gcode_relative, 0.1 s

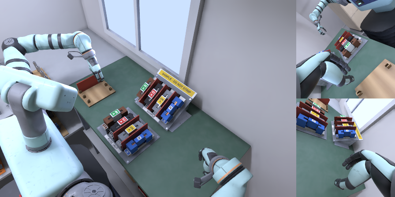R 459 -365 152, 0 0 -100, 67 74 0, 37, tips 12 14 104, 18 64 105, 3 65 105. L 434 280 135, 4 -2 -100, 2 100 -2, 12, tips 13 -27 105, 18 -51 105, 4 -52 106. Base. Camera 145 -424 803, 44 49 -76, 74 -67 0

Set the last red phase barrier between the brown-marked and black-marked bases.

T1 G91 G1 X0.0 Y0.4 Z0.1 A0.0 B0.0 C0.0 S37.0
T2 G91 G1 X2.0 Y22.3 Z-3.4 A0.2 B0.2 C0.1 S12.1
